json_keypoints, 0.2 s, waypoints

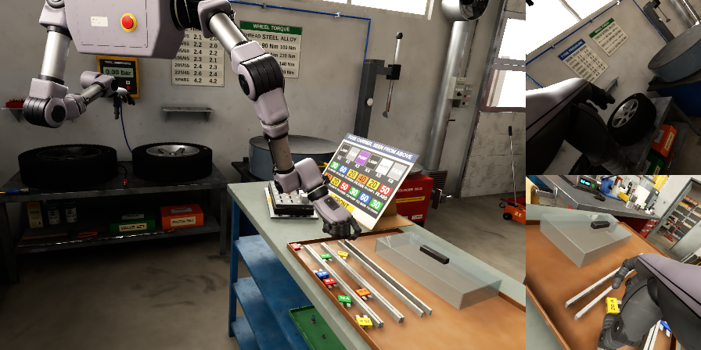R -77 -684 47, 7 -15 -99, -61 -79 8, 24, tips 16 19 108, 23 74 109, 5 43 74, -11 40 66, -27 38 59. L 408 288 310, 47 8 -88, -88 10 -46, 96, tips 15 12 123, 26 -105 124, 5 -106 125, -16 -106 122, -40 -102 103. Base. Camera -1001 -590 508, 94 15 -29, 18 -98 5
{"right": {"points": [-84.8, -665.1, 165.8, -63.2, -666.0, 45.7, -90.1, -701.1, 49.3], "thumb": [15.6, 19.1, 108.2], "index": [23.4, 73.9, 109.2], "middle": [5.0, 43.2, 73.7], "ring": [-11.3, 40.3, 65.9], "little": [-27.1, 37.7, 59.2]}, "left": {"points": [351.3, 278.4, 415.3, 356.9, 293.7, 283.0, 459.0, 282.0, 336.8], "thumb": [15.0, 12.0, 123.1], "index": [25.9, -105.4, 124.4], "middle": [5.0, -106.2, 125.3], "ring": [-16.1, -106.3, 121.7], "little": [-39.7, -102.0, 103.2]}, "base": [0.0, 0.0, 0.000]}

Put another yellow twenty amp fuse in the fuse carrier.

{"right": {"points": [-113.1, -678.2, 154.7, -82.3, -678.5, 36.6, -114.9, -708.3, 36.4], "thumb": [15.6, 18.3, 108.2], "index": [22.9, 73.9, 109.1], "middle": [5.0, 43.2, 73.8], "ring": [-11.3, 40.3, 66.0], "little": [-27.3, 37.7, 59.3]}, "left": {"points": [351.2, 278.4, 415.2, 356.8, 293.8, 282.9, 458.9, 282.1, 336.8]}, "base": [-0.1, -0.2, 0.000]}
